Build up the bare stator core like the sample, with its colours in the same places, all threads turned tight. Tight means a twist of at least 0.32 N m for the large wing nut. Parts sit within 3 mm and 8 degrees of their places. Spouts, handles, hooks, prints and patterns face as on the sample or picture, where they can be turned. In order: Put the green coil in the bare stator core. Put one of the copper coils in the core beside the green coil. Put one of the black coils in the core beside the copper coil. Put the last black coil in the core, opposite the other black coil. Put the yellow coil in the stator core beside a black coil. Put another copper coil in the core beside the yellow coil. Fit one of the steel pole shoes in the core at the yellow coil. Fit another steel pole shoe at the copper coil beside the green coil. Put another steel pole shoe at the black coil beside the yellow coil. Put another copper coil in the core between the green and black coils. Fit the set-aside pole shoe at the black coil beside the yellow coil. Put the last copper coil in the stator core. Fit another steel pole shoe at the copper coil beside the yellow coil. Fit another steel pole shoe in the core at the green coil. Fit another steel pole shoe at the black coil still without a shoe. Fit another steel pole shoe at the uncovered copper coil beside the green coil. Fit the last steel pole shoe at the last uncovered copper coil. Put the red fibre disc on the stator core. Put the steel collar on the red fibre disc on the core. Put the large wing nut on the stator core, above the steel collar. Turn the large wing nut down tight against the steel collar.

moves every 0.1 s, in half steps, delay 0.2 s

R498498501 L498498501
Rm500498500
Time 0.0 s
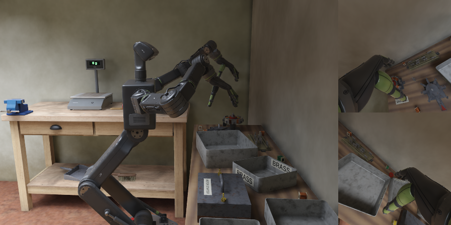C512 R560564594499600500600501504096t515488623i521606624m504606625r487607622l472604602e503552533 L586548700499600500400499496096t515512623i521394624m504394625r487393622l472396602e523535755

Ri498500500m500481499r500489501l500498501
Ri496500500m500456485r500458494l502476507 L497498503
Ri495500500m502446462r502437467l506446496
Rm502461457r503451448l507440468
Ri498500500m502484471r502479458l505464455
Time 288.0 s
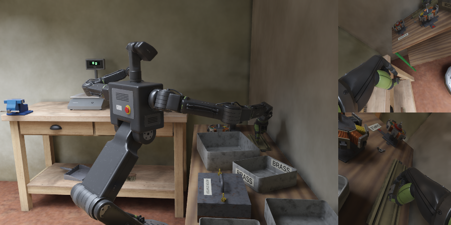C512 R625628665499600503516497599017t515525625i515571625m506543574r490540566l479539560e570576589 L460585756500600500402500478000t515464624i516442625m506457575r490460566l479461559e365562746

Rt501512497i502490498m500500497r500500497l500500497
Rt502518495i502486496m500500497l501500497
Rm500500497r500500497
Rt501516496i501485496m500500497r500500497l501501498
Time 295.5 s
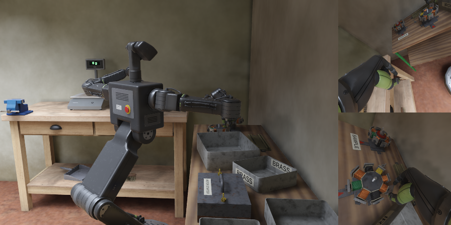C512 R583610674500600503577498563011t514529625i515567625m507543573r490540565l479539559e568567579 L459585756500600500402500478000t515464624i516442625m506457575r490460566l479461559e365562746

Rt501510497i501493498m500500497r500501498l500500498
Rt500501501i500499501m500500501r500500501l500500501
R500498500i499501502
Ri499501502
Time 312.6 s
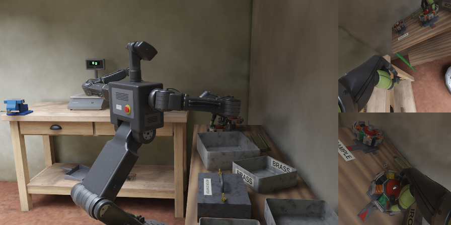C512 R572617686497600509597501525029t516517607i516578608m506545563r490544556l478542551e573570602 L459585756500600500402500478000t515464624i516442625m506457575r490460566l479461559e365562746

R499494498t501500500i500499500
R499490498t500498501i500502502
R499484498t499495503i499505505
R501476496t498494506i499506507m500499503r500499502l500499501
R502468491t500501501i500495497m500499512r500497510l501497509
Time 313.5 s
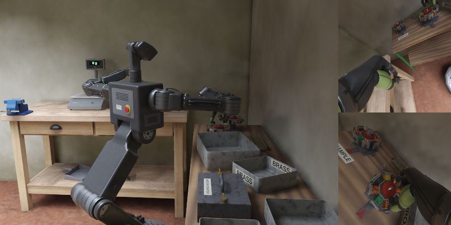C512 R573610683497600508597501524030t516515610i516577609m507543573r490541564l479538558e573566599 L459585756500600500402500478000t515464624i516442625m506457575r490460566l479461559e365563746

R520478394498506501500t500503499i500497499m500500499r500500499l500501499
R521484396498506501500i500498500m499500500r500499500l500501500
R519490396498506501500i500498500
R518492394498506501500i500500501r500500501
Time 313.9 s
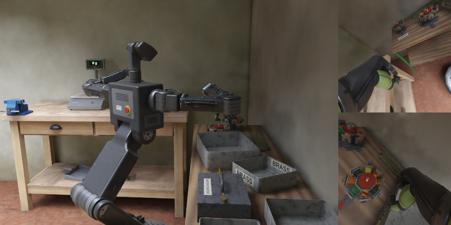C512 R577602662498600508598500519025t516519606i516575607m506544574r490541566l479539559e567563578 L459585756500600500402500478000t515464624i516442625m506457575r490460566l479461559e365563747

R520494394498506501500
R521496396498506501500m501500500
R521498396498506501500
R521500396498506501500
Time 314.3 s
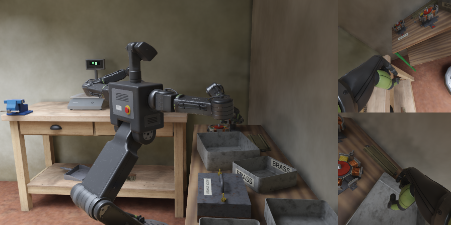C512 R581601639499600507599500515023t516520606i516574608m505544574r490540566l479539560e553562555 L459585756500600500402500478000t515464624i516442625m506457575r490460566l479461559e365563747

R521502396498506501500
R521504396498506501500e409502448
R521506396498506501500e412508457
R523508397498506501500
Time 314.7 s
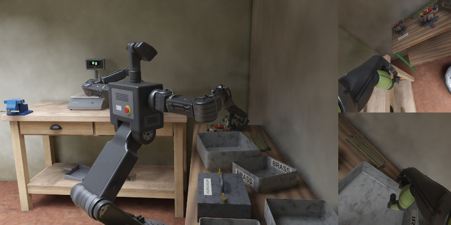C512 R585601619499600506599500511023t516520606i516574608m506544574r490540566l479539560e532560539 L459585756500600500402500478000t515464624i516442625m506457575r490460566l479461559e365563747

R523508397498506501500
R521508398498506501500
R521510398498506501500e443506486
R521512398498506501500
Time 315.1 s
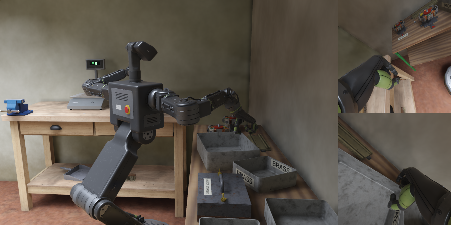C512 R591602593499600505600500506023t516520606i516574608m506544574r490540566l479539560e515561532 L459585756500600500402500478000t515464624i516442625m506457575r490460566l479461559e365562746

R522514399498506501500
R522514399498506499500
R522516399498506499500e478508496
R522516399498506501500e487512498
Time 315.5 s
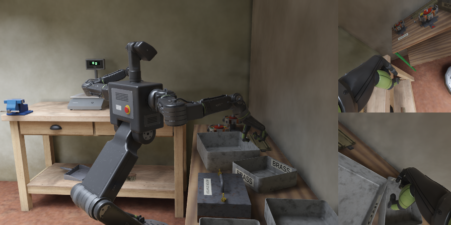C512 R595605569499600504600501501023t516520606i516574608m506544574r490540566l479539560e504561530 L459585755500600500402500478000t515464624i516442625m506457575r490460566l479461559e365563746

R520518400500506500500e494514500
R520520400498506501500
R521522402
R521526402498504501500
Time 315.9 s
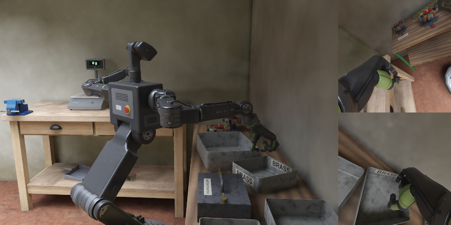C512 R599608549500600504600500497023t516520606i516574608m506544574r490540566l479539560e501563530 L459585755500600500402500478000t515464624i516442625m506457575r490460566l479461559e365562746

R521528402498506499500
R519532404498506499500
R518538407498506501500
R517544411498506501500
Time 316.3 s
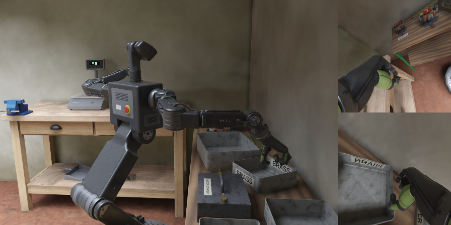C512 R604615524500600503600500493023t516520606i516574608m506544574r490540566l479539560e505566530 L459585755500600500402500478000t515464624i516442625m506457575r490460566l479461559e365562746

R516554422498506499500
R514562435
R509554460
R504538484498502501500
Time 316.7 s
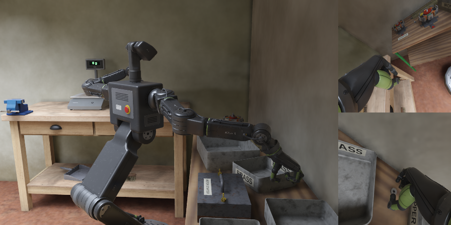C512 R608625504500600503599500488023t516520606i516574608m506544574r490540566l479539560e515571532 L459585755500600500402500478000t515464624i516442625m506457575r490460566l479461559e365562746

R501518498
hold
hold
hold
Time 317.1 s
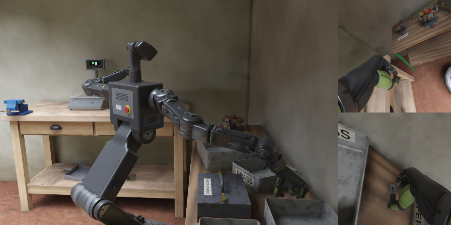C512 R609635498500600502599500487023t516520606i516574608m506544574r490540566l479539560e520576535 L459585755500600500402500478000t515464624i516442625m506457575r490460566l479461559e365562746

hold
hold
R499496504
R500496506
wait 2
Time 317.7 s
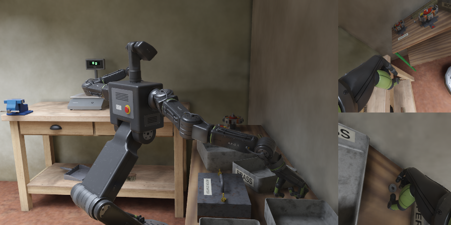C512 R609635498500600502599500487023t516520606i516574608m506544574r490540566l479539560e520576535 L459585755500600500402500478000t515464624i516442625m506457575r490460566l479461559e365562746

hold
R504508499499500498500
R507518496
R506522498
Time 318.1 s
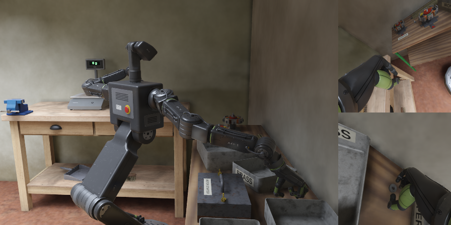C512 R609635498500600502599500487023t516520606i516574608m506544574r490540566l479539560e520576535 L459585755500600500402500478000t515464624i516442625m506457575r490460566l479461559e365562746

R502518501
R501508502
hold
R499500502
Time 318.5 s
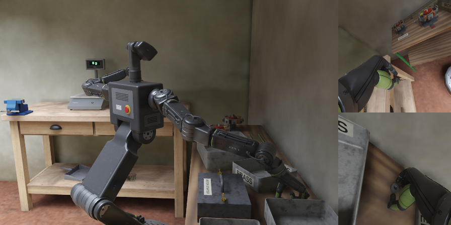C512 R610639497501600501599499487023t516520606i517574608m506544574r490540566l479539560e522578536 L459585755500600500402500478000t515464624i516442625m506457575r490460566l479461559e365562746

Rt501503500i501495500
hold
Rt501504500i500495500
Rt500503500i500495500
Ri500495500
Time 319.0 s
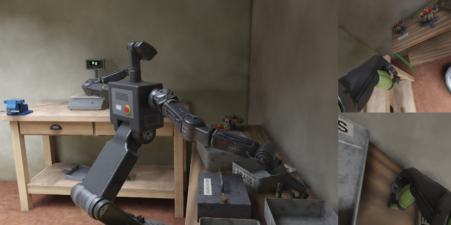C512 R610639497501600501599499487021t516522606i517571608m506544574r490540566l479539560e523578536 L459585755500600500402500478000t515464624i516442625m506457575r490460566l479461559e365562746

Rt500502501i500496501
Rt500500501i500500501
Rt500501499i500499499m500500499r500500499l500500499
Rt501503498i501496498m500500497r500500497l500500498
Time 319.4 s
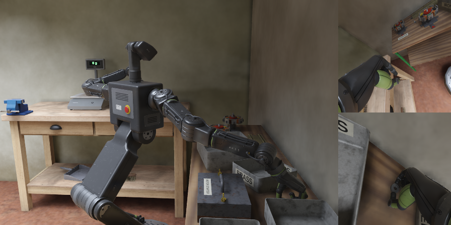C512 R610640498501600501599499487014t517525606i517566607m507544574r490540566l479539560e523578536 L459585755500600500402500478000t515464624i516442625m506457575r490460566l479461559e365562746

Rt501505498i501495498l501500497
Rm500500497r500500497
Rt500505499i501493499m500500497r500500497l501501498
Ri501493498m500500497r500500497l501500498
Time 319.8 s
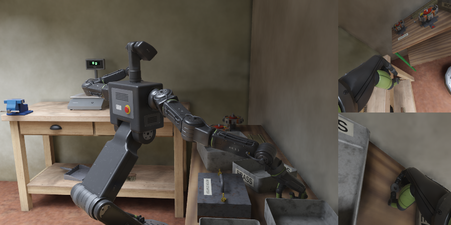C512 R610640497501600501599499487013t517526606i518565607m507544572r490540564l478540558e523578536 L459585755500600500402500478000t515464624i516442625m506457575r490460566l479461559e365562746

Rm500500497r500500497l500500498
Rm500500497r500500497l500500498
R501498502
R501486502m500500497r500501497l500501498
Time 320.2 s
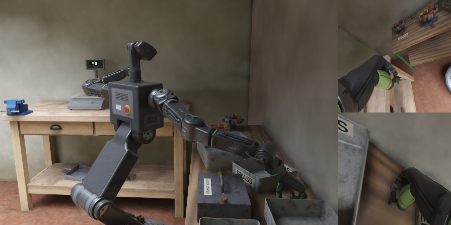C512 R610639497501600501599499487012t517527606i518565608m507544568r490540561l479540555e523578536 L459585755500600500402500478000t515464624i516442625m506457575r490460566l479461559e365562746

R500468506
R496442522498496501500
R493422540498490501500m500501498r500501499l500501498
R489420560500488500500
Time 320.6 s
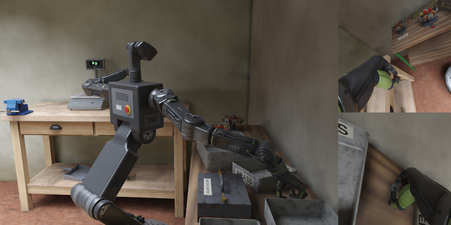C512 R610638498501600501599500487012t517527607i518565608m507544565r490541558l478541553e521577536 L459585755500600500402500478000t515464624i516442625m506457575r490460566l479461559e365562746

R486430577500486500500
R483442591500484500500r500502499e450482488
R481450598502484499500e462490491
R480456602502484499500
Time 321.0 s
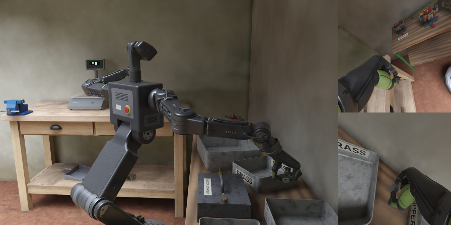C512 R608622508501600501600499494012t517527607i518565608m507545563r490542556l478542551e512569531 L459585755500600500402500478000t515464624i516442625m506457575r490460566l479461559e365562746

R481460604500484500500
R482468606501484502500
R482470606502482501500
R480474606502482499500
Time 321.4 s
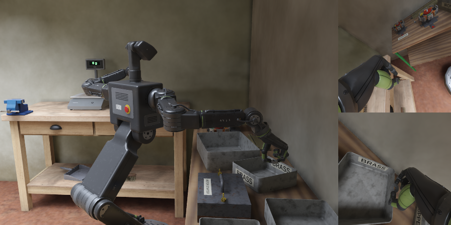C512 R604611532501600500600499508012t517527607i518565608m507545563r490543556l478542550e504566530 L459585755500600500402500478000t515464624i516442625m506457575r490460566l479461559e365562746

R480476606500484500500e500498500
R480478606501484502500e504496499
R480478608502484501500e515494502
R478482609502484499500
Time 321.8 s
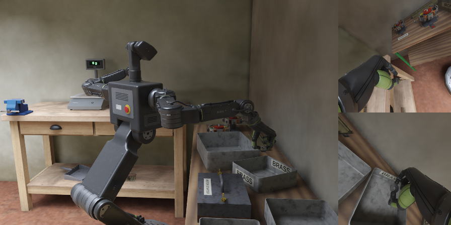C512 R599606555501600500598499520012t517527607i518565608m507545563r490543556l478542550e502564530 L459585755500600500402500478000t515464624i516442625m506457575r490460566l479461559e365562746

R480484608500482500500
R480486608501482502500
R480486608501484502500e547498509
R480488608502484499500e552504512
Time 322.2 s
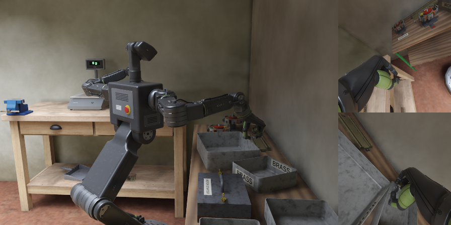C512 R594602578501600501594499533012t517527607i518565608m507545563r490543556l478542550e507562530 L459585756500600500402500478000t515464624i516442625m506457575r490460566l479461559e365562747

R480490608502484499500
R480492608500484500500
R480494608500484500500
R481494610502482499500
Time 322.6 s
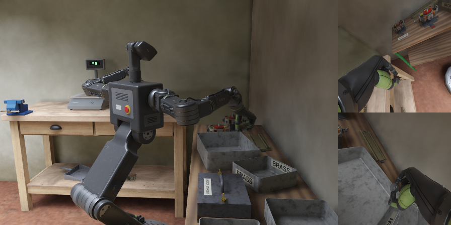C512 R589599602500600502590499544012t517527607i518565608m507545563r490543556l478542550e518561533 L459585756500600500402500478000t515464624i516442625m506457575r490460566l479461559e365562746

R480496608502482499500
R480498608500484500500
R480500608500484500500
R480502608502482499500
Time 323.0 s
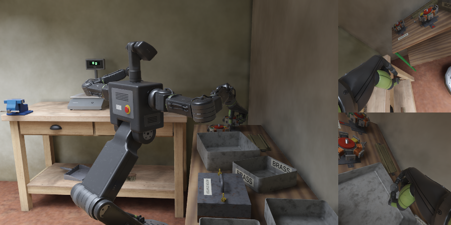C512 R585598626500600502583499556012t517527607i518565608m507545563r490543556l478542550e535560541 L459585756500600500402500478000t515464624i516442625m506457575r490460566l479461559e365562746

R482504606502482499500
R482506606500484500500
R480510606500484500500
R480514606501482498500e557506593
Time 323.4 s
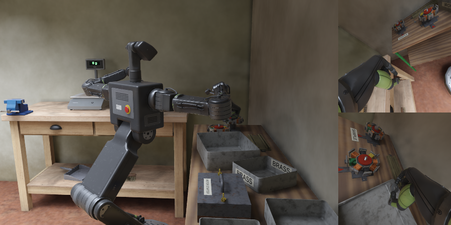C512 R580599650500600502575499566012t517527607i518565608m507545563r490543556l478542550e554562556 L459585756500600500402500478000t515464624i516442625m506457575r490460566l479461559e365562746

R481518604501482498500e547504594
R483526597502482499500e537508587
R484536584500484500500
R488536556502488499500
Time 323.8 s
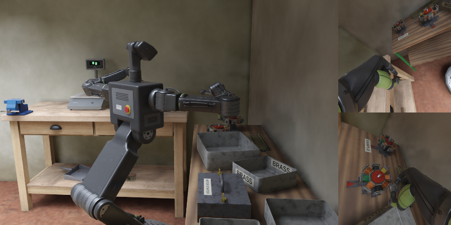C512 R576602673500600502566499575012t517527607i518565608m507545563r490543556l478542550e567563577 L459585756500600500402500478000t515464624i516442625m506457575r490460566l479461559e365562746

R493532527502492499500
R498518507
hold
hold
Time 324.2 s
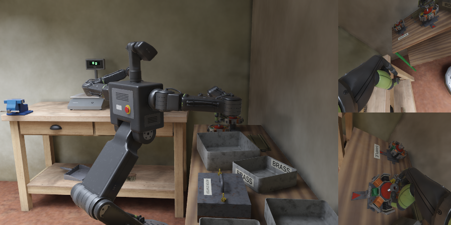C512 R573610687499600502558499581012t517527607i518565608m507545563r490543556l478542550e571567589 L459585756500600500402500478000t515464624i516442625m506457575r490460566l479461559e365563747

hold
hold
hold
R501498496
hold
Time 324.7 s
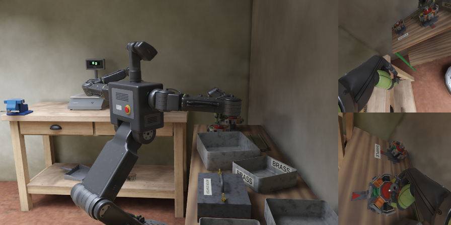C512 R573611687500600502558499581012t517527607i518565608m507545563r490543556l478542550e571567589 L459585756500600500402500478000t515464624i516442625m506457575r490460566l479461559e365563747

hold
hold
R497502497499500502500
R497506497497500505500
R497516497
